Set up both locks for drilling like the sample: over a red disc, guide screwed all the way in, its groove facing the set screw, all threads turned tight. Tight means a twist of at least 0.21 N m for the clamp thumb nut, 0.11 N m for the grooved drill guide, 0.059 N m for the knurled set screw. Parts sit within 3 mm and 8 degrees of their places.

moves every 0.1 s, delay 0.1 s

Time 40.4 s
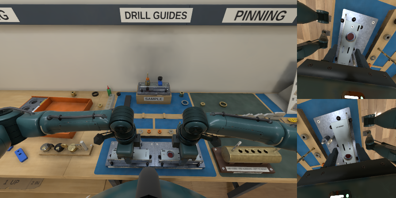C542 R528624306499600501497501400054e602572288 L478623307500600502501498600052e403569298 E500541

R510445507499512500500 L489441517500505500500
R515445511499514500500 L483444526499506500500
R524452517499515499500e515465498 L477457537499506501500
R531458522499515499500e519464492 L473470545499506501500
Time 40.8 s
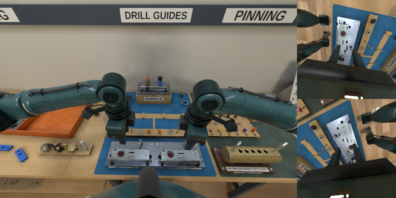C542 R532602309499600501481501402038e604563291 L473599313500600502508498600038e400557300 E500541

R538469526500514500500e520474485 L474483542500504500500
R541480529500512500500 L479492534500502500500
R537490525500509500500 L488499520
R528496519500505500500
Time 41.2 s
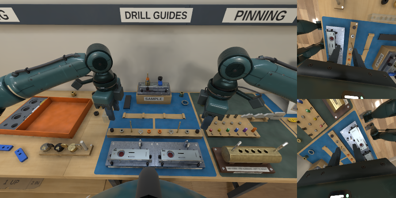C542 R547588319499600501462500408038e612551285 L463590330500600501514499599038e397551299 E500541

R516499511500502499500 L499501501
R506500504
hold
hold
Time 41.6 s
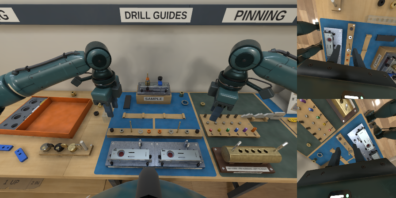C542 R554587324499600500458500409038e614550283 L462590332500600501515499599038e396551298 E500541

hold
L500500500500501500500 B500501500
B500503501
B499507502
B498510503
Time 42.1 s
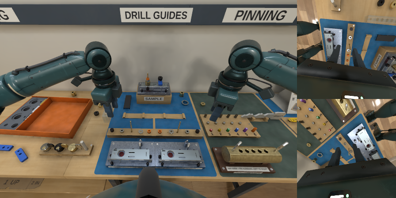C542 R554587324500600501458500409038e614550283 L462590332500600501515499599038e396551298 E500541

B498513504
B498516505
B498519506
B497522507
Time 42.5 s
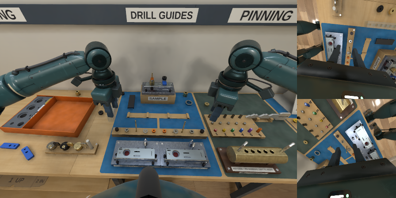C542 R554587324500600501458500409038e614550283 L462590332500600501515499599038e396551298 E500541

B497524508
B497526508
B496528509
B496531509
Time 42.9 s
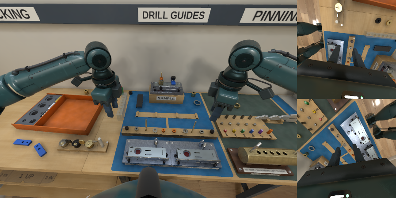C542 R554587324500600501458500409038e614550283 L462590332500600501515499599038e396551299 E500541

B496533510
B496535511
B495536512
B495538512
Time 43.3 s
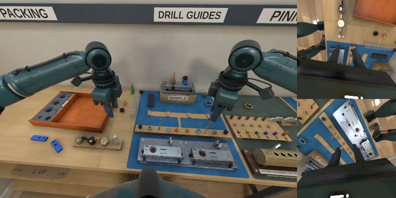C542 R554587324500600501458500409038e614550283 L462590332500600501515499599038e396551298 E500541

B494539512
B494540512
B494541512
B495541512
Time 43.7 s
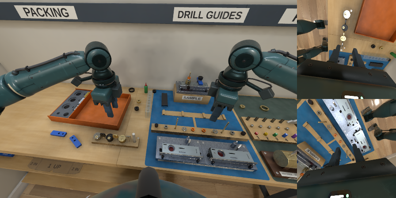C542 R554587324500600501458500409038e614550283 L462590332500600501515499599038e396551298 E500541

B495541513
B495541513
B494541513
B494540512
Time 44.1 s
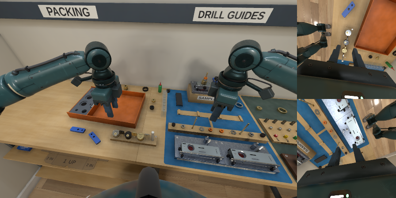C542 R554587324500600501458500409038e614550282 L462590332500600501515499599038e396551298 E500541

B495539512
B495539512
B495538512
B495536511
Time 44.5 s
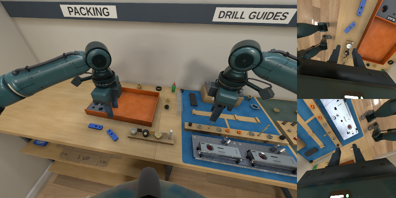C542 R554587324500600501458500409038e614550283 L462590332500600501515499599038e396551298 E500541

B495534511
B496532510
B496531510
B496529509
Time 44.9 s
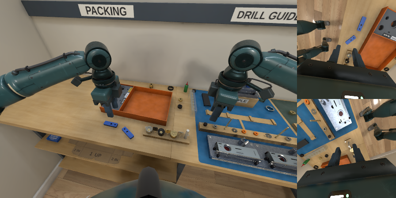C542 R554587324500600501458500409038e614550283 L462590332500600501515499599038e396551298 E500541

B497526508
B497523507
B497520506
B497518506
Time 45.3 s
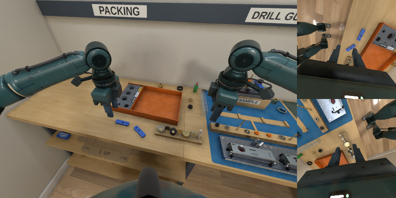C542 R554587324500600501458500409038e614550283 L462590332500600501515499599038e396551298 E500541

B498515505
B499512504
B499509502
B499507502
